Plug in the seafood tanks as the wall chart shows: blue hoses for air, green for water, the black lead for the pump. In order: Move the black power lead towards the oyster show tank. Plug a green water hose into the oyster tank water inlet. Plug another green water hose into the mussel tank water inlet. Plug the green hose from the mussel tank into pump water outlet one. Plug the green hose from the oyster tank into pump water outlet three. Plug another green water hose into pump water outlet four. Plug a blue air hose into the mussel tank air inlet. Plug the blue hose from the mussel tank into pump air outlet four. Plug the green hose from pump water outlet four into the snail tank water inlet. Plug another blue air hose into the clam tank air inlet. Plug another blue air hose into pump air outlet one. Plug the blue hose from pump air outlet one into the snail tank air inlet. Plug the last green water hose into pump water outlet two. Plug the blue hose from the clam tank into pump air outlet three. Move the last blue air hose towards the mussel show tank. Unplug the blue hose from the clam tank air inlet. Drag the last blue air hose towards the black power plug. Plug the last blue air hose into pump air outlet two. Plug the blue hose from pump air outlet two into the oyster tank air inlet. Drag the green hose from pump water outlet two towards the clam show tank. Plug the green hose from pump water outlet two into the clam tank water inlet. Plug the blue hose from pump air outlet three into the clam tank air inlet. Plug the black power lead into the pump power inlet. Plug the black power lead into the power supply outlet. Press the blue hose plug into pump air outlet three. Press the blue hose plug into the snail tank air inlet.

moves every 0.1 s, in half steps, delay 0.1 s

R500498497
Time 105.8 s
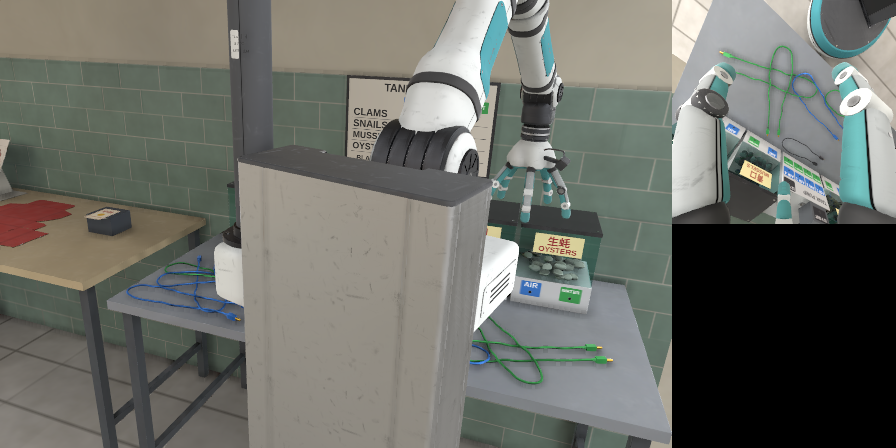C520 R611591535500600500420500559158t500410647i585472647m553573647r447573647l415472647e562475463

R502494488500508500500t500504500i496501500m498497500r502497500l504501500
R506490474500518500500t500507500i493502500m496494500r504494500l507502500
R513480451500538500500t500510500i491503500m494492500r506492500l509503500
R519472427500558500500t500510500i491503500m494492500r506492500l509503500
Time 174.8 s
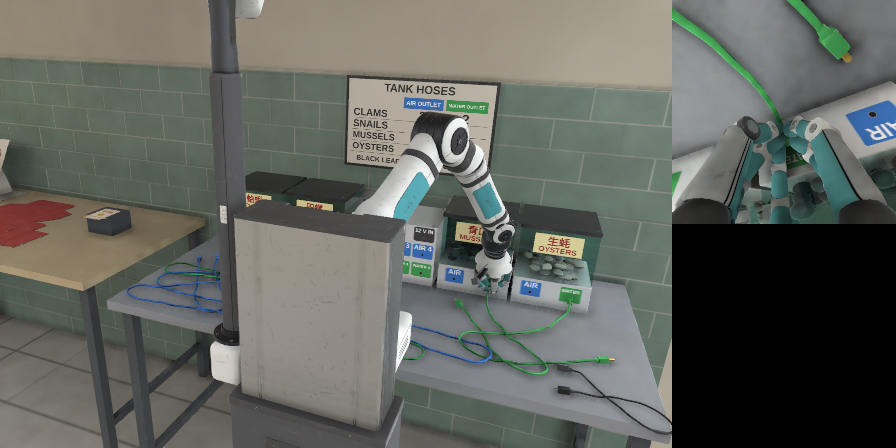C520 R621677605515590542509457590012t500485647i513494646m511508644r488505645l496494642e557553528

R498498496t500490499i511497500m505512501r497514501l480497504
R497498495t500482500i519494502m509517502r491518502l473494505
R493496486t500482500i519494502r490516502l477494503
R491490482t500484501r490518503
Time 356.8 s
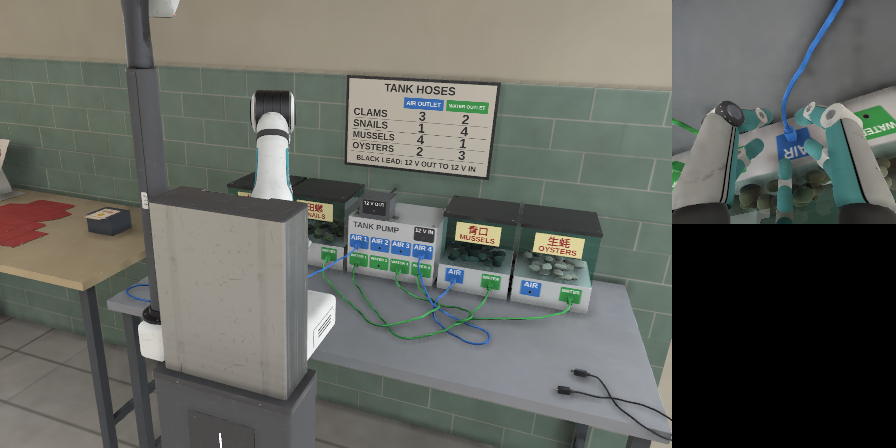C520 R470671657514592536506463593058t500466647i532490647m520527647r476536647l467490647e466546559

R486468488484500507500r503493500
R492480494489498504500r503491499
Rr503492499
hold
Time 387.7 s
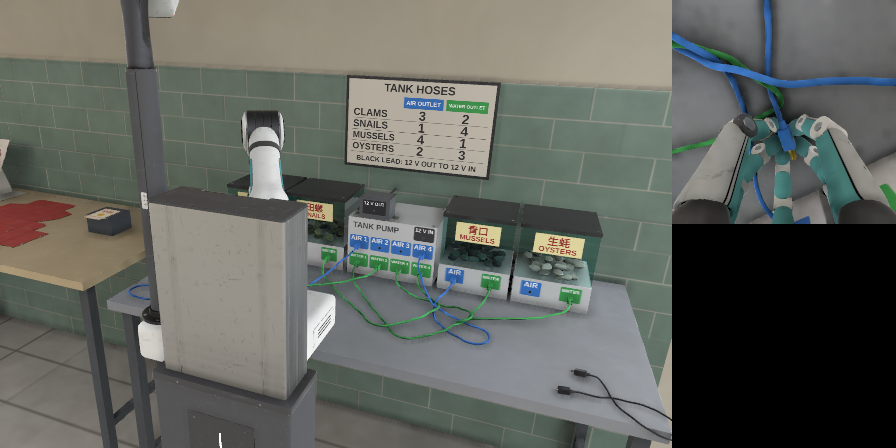C520 R446686649500600500542500591020t500480648i519497647m509517648r490510646l493497643e459559571

R534496534
R533502533
R525506526t500518491
R517504517t500514494i484503493m492485492r509491494l506503496
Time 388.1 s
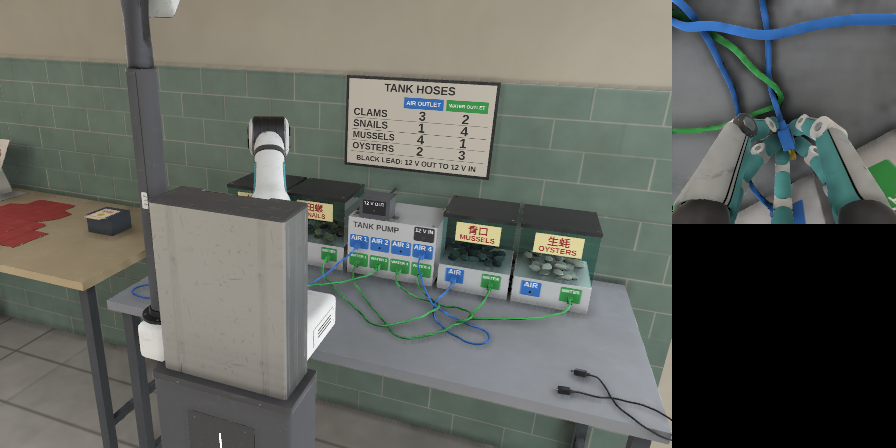C520 R453686657500600500542500591020t500479648i519497647m509517648r490510646l493497643e462563574

R508502506t500505498i495501498m497495498r503497498l502501499
R503502500t500499500i500500499m500500499r500500499l499500500
Ri500500499m500500499r500500499
Ri500500499m500500499r500500499
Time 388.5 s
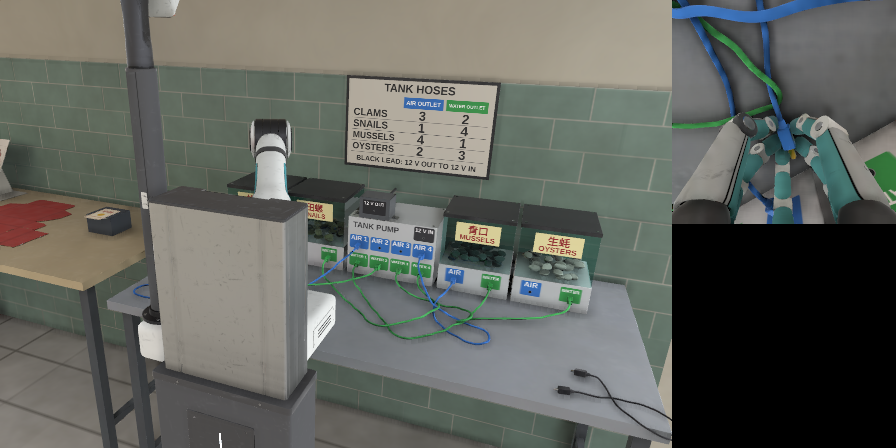C520 R454686659500600500542500591023t500478649i520497648m510519648r489512646l491496643e463565575

Rt500499500i500499500m500501500r500501500l499500500
Rt500497500i502499500m501502500r498502500l497499500
Rt500494499i505497499m504504499r496507500l490497501
Rt500491498i508495498m507506498r495509500l486496502
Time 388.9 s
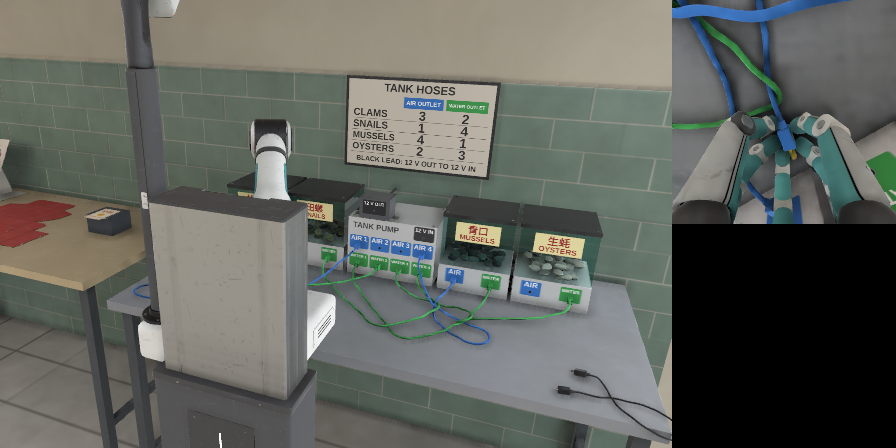C520 R454686659500600500542500591025t500477648i521496648m511519648r489513646l490496643e463565575

Rt500488498i508495499m510509498r494511501l484495503
Rt500490498i505497500m506505499l488496502
Rt500493499m502502500
Rt500501501m499499501l496499501
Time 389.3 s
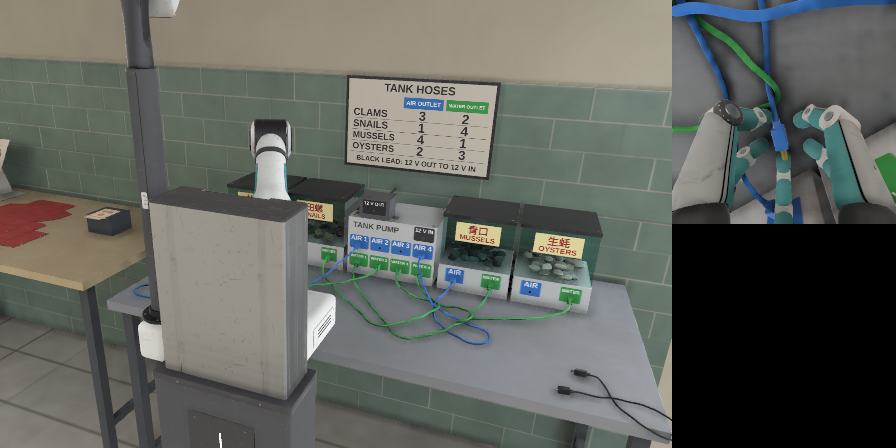C520 R454687659500600501542500591049t500465645i529491646m519527646r483523646l473491646e463565575

Rt500504501r499503500
Rt500505501
hold
Rm500499500r500500501l498499501
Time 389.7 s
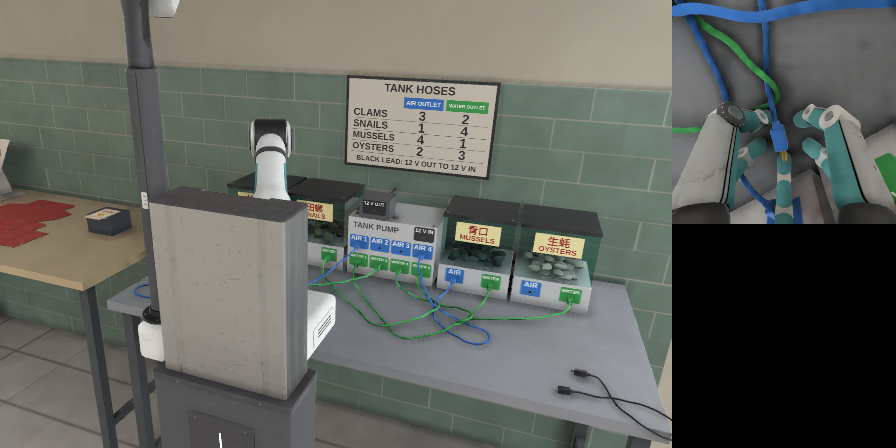C520 R454687659500600501542499591047t500468646i529491646m518526647r482526647l471491646e463565575

Rr500499500
hold
hold
R500500487500506500500t500499500i501499500m500501500l497499500
R498500477500512500500t500498500i502499500m501502500r499501500l496498500
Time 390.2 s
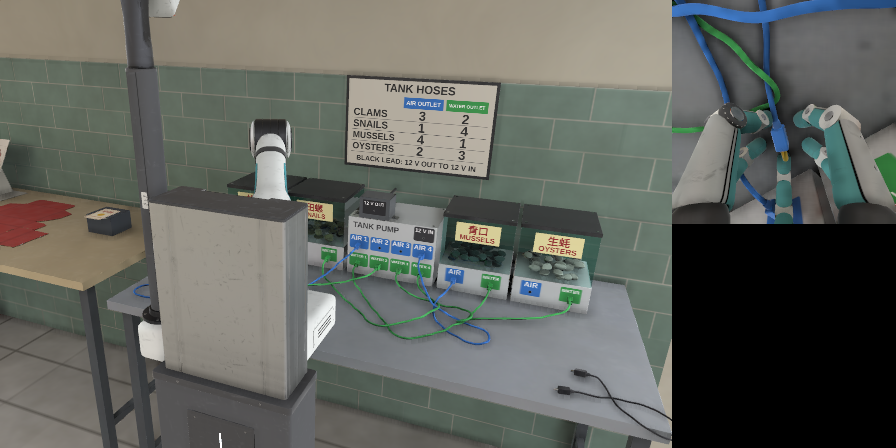C520 R454687658500600501543499591046t500469647i529491646m518525647r482525647l471491647e463565575

R496498473l495497500
R498498475
Rm501501500
R501500493l498498501
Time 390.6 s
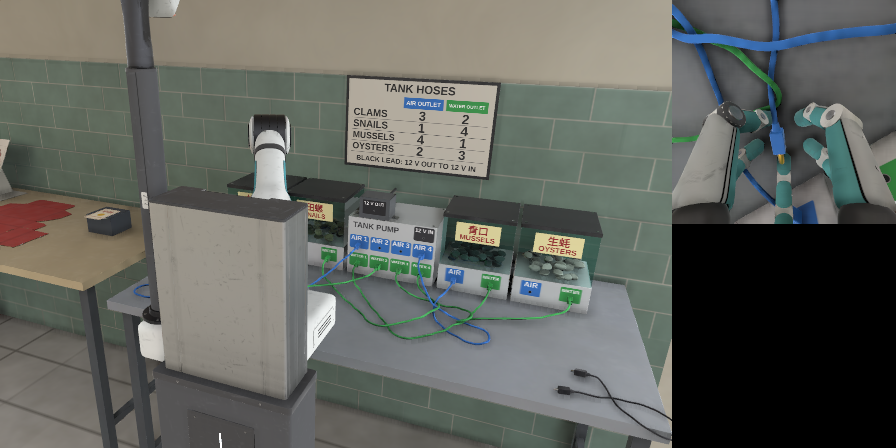C520 R453687654500600501547499589049t500468646i531490646m519527647r481526647l468490646e462562573

hold
Rt500503500i497501500m498497500r502497500l502500500
Rt500506500i494502500m496494500r504494500l506501500
Rt500509500i491503500m494491500r506492500l509502500
Rt500511500i489503500m493490500r507491500l510503500
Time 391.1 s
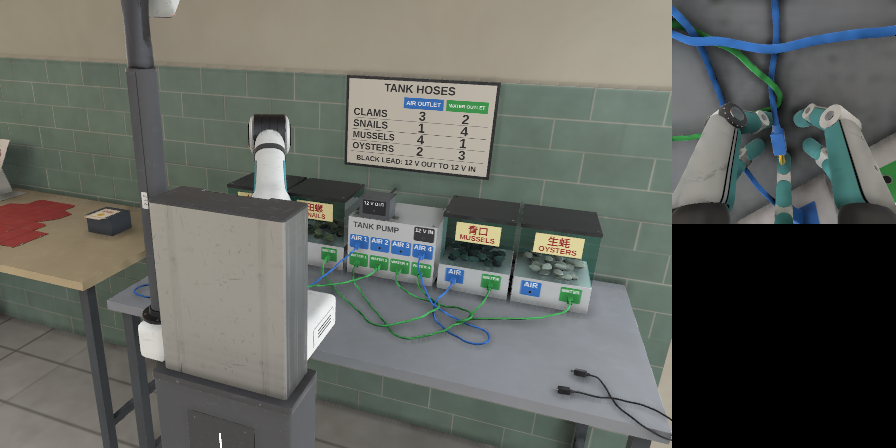C520 R453687654500600500547499588044t500470646i529491647m518525647r482524647l470491646e462561573

Rt500511500i488503500m493490500r507490500l511503500
Rt500511500i488504500m493490500r507491500l511504500
Rt500499500i500500499m497495500r502498500l510503500
Ri502498499m499499499r499501499l505502500
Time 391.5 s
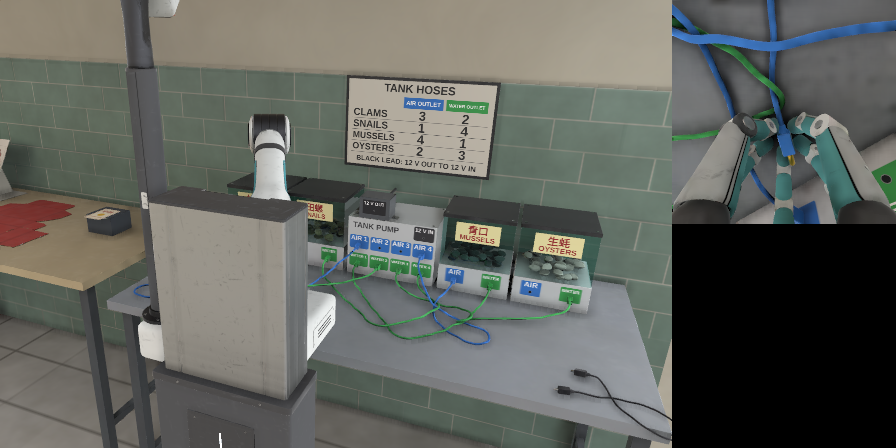C520 R453687653500600501547500588020t500481648i518495648m511514648r489514648l482494647e462561573

Rt500503498i495500498m498497498r502497498l501500499
Rt500511496i486504495m493491494r507490494l508502494
Rt500517493i479507489m488484489r512483489l515505489
Rt500517491i478507486m487483486r513482486l518506487
